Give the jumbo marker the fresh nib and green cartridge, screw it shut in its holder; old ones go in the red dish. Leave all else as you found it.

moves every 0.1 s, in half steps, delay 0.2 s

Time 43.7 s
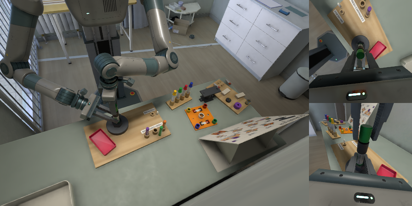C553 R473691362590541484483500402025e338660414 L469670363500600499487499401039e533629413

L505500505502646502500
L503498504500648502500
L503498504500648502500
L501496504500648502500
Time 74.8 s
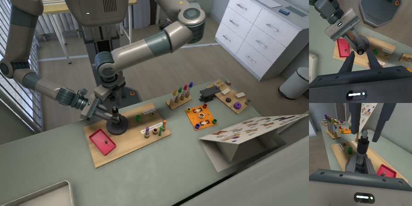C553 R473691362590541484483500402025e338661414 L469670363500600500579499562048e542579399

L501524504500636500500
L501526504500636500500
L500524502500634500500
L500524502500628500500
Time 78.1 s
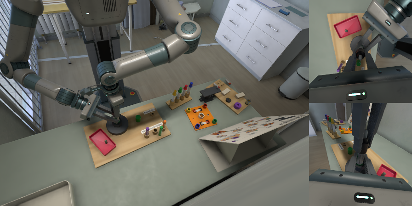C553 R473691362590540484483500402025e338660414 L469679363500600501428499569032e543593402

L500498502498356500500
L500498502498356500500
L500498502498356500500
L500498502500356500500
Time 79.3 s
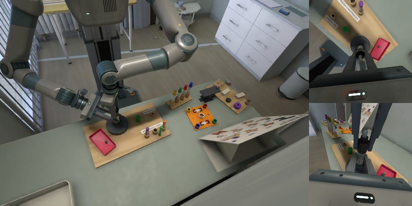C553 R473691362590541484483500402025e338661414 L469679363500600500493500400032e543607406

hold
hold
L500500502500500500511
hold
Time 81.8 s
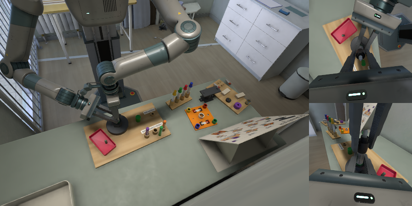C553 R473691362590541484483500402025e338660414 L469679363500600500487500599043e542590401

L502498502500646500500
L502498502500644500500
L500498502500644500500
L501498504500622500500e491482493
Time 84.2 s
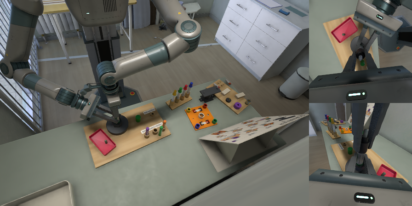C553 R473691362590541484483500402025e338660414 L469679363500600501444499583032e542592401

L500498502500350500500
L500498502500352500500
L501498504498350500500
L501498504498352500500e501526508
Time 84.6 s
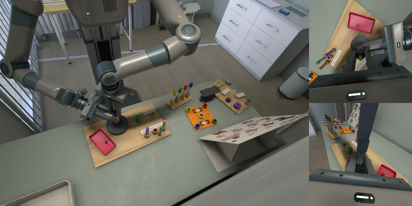C553 R473691362590541484483500402025e338660414 L469679363499600500401499515032e543596403

L501498504500350500500
L500496502500352500500
L500498502500350500500
L500498502500352500500
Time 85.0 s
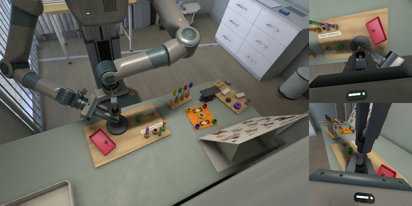C553 R473691362590540484483500402025e337660414 L469679363500600500422500438032e543601404

L500498502500350500500
L502498502500376500500
L500498502500420500500
hold
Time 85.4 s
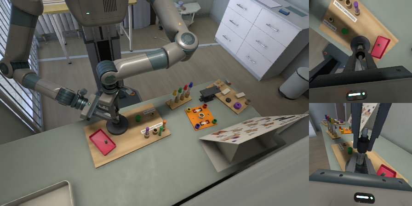C553 R473691362590540484483500402025e337660414 L469678363500600500497500400032e543606406

hold
L500498502498496500500
hold
hold
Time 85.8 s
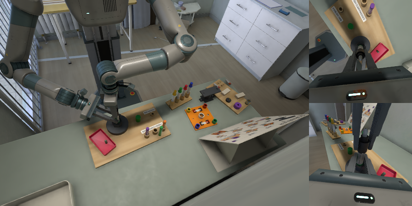C553 R473691362590540484483501402025e338660414 L469678363500600500507500400032e542608406

hold
L500498502500500500511
hold
hold
hold
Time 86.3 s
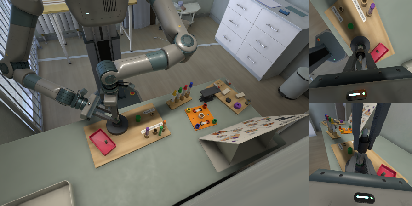C553 R473691362590541484483500402025e338660414 L469678363500600500507500400043e542608406

L503498504498508500500
L503498504498546500500
L503498504500590500500
L500498502500626500500e502462488
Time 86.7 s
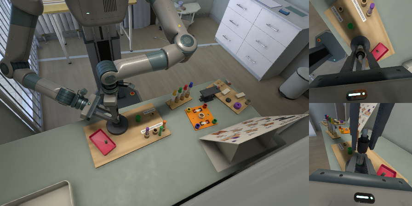C553 R473691362590541484483500402025e338660414 L469678363500600499502499400043e543607406

L500498502500642500500
L500496502500646500500
L501498504500648500500
L500498502500648500500
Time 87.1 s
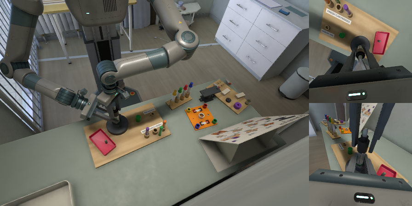C553 R473691362590541484483500402025e338660414 L469678363500600500435500424043e543601404

L500498502500650500500
L500498502500650502500
L501498504500650502500
L501498504500648502500
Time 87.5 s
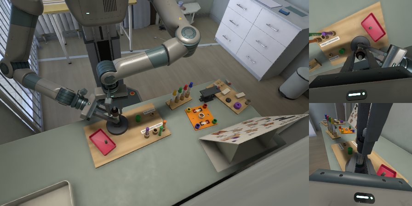C553 R473691362590541484483500402025e338660414 L469679363500600500400500497043e543597403

L503498504498648500500
L501498504500648500500
L500496502500648500500e495470491
L500498502500648500500
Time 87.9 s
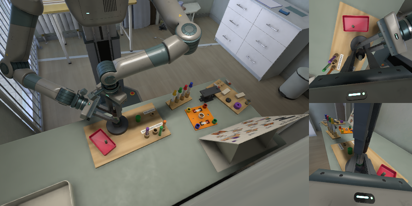C553 R473691362590541484483500402025e338660414 L469678363500600500437500578043e543593402

L502498502500650500500
L503498504500650500500
L503498504500650500500
L502498502500648500500
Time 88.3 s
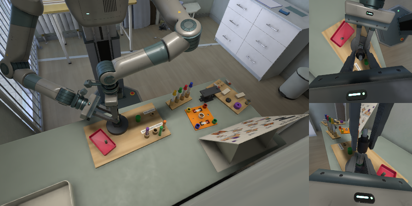C553 R473691362590541484483500402025e338661414 L469678363500600500505499600043e542588401

L502498502500648500500
L500498502500648500500
L500498502500642500500
L501498504500604500500
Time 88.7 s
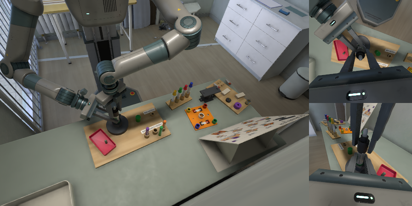C553 R473691362590541484483500402025e338661414 L469679363500600500583500556043e541586400

hold
hold
L500498502500506500460
L500498502500502500460
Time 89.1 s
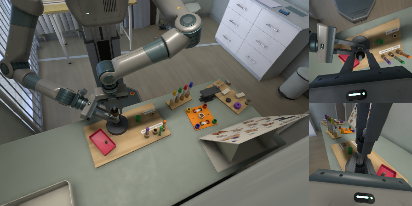C553 R473691362590541484483500402025e338661414 L469678363500600500597500525043e541584400

L500498502500500500460
hold
L500498502500492500500
L500498502500454500500
L500498502500410500500e498506500
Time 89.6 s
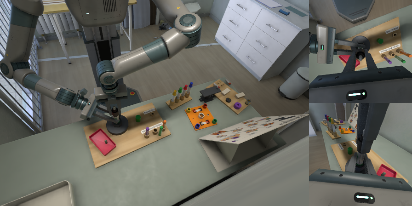C553 R473691362590541484483501402025e338660414 L469678363501600500597499525032e541584400

L500498502500374500500
L502496502500358500500
L502498502500352500500
L502498502498352500500
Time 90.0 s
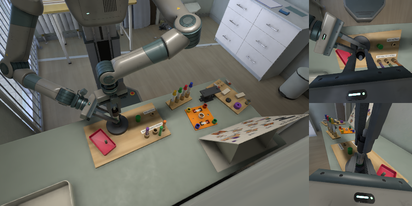C553 R473691362590541484483501402025e338660414 L469678363501600501575499566032e541586400

L501498504498352500500
L501496504498352500500
L500496502500350500500
L500498502500350500500
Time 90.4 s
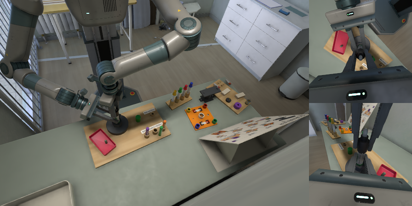C553 R473691362590541484483500402025e338660414 L469678363500600501503499600032e542589401

L500498502500350500500e503522506
L502498502498352500500
L502496502498352500500
L501496504498352500500
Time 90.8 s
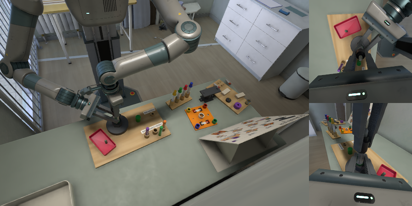C553 R473691362590541484483500402025e338660414 L469678363500600501428499570032e543593402

L501496504500350500500
L500498502500350500500
L500498502500350500500e499526506
L500498502500352500500
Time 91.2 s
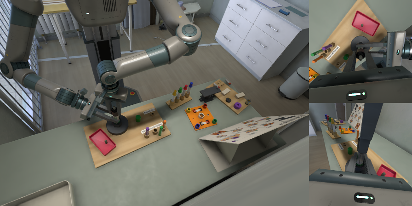C553 R473691362590540484483500402025e337660414 L469678363499600500401499485032e543597403

L500496502500352500500
L501496504500352500500
L501496504500350500500
L501498504500358500500
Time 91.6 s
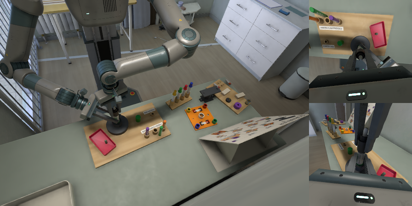C553 R473691362590540484483500402025e337660414 L469678363500600500436500423032e543602404

L500498502500396500500
hold
hold
hold
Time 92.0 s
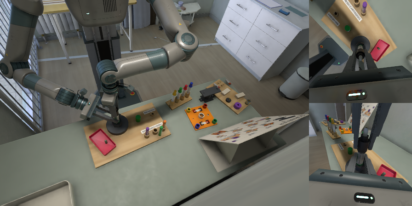C553 R473691362590540484483500402025e337660414 L469678363500600500502500400032e543607406

hold
hold
L500498502500498500511
hold
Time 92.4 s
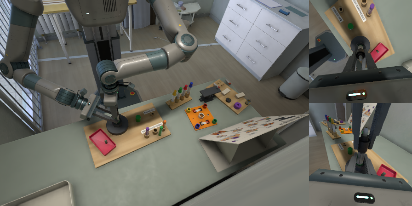C553 R473691362590540484483501402025e337660414 L469678363500600500507500400032e543607406

hold
L503498504
L503498504498526500500
L503498504498570500500
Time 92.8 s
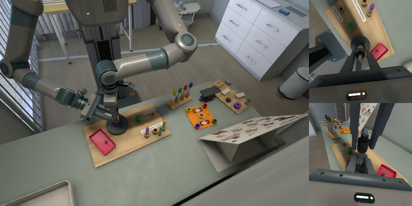C553 R473691362590541484483500402025e338660414 L469678363500600500507500400043e542607406

L500498502498612500500
L500498502500636500500e502460488
L500498502500644500500
L500498502500648500500
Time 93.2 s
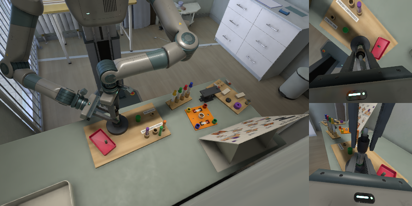C553 R473691362590541484483500402025e338660414 L469678363500600500451500413043e543603405

L501498504500648500500
L503496504500648500500
L501498504500648500500
L500498502500648500500
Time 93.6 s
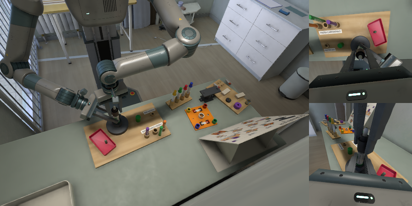C553 R473691362590541484483500402025e338660414 L469678363500600500406500466043e543597403

L500498502500650500500
L500498502500650502500
L503498504500650502500
L501496504500648502500
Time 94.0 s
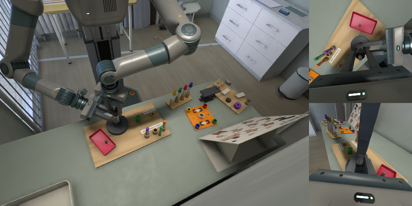C553 R473691362590541484483500402025e338660414 L469678363500600500411500547043e543593402

L503498504500648500500e495472493
L500498502500648500500
L500498502500648500500
L500498502500648500500
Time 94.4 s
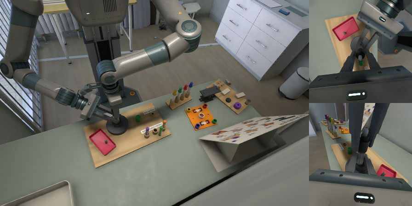C553 R473691362590541484483500402025e338660414 L469678363500600501474499597043e542589401

L502498502500648500500
L503498504500650500500
L503498504500650500500
L501498504500650500500
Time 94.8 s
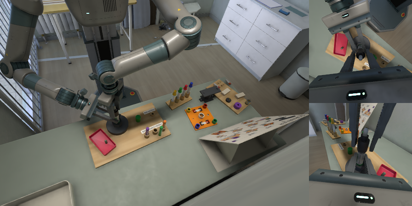C553 R473691362590541484483500402025e338660414 L469678363501600501553499585043e541586400

L500498502500624500500
L500498502500580500500
hold
hold
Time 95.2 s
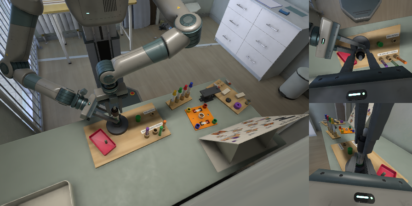C553 R473691362590541484483500402025e338660414 L469678363501600500596499529043e541584399

L500498502500502500460
L500498502500500500460
L500498502500500500466
hold
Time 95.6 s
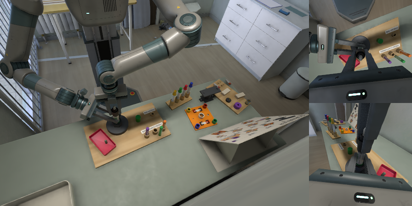C553 R473691362590541484482501402025e338660414 L469678363501600500597499524031e541584399

L501498504500476500500
L501498504500432500500
L501498504500390500500
L500496502500364500500e504512503
L502496502500354500500
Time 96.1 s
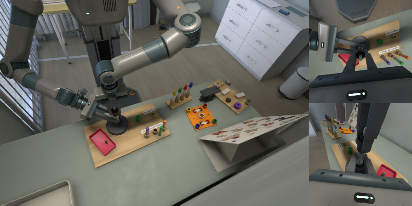C553 R473691362590541484483501402025e338660414 L469678363501600501587499550031e541585400

L502496502498352500500
L500498502498350500500
L501498504498350500500
L500498502500350500500
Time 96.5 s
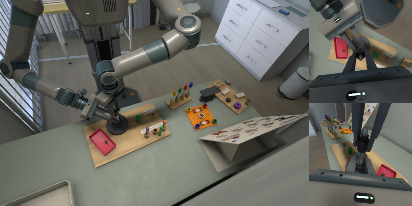C553 R473691362590541484483500402025e338660414 L469678363500600501524499597031e542587400

L500498502500352500500
L500498502500352500500
L500498502498352500500e505522507
L503496504498350500500
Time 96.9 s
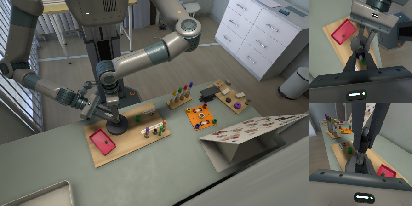C553 R473691362590541484483500402025e338660414 L469678363500600501453499588031e542591401

L502496502498350500500
L500498502498350500500
L500498502500352500500e501524506
L500498502500352500500
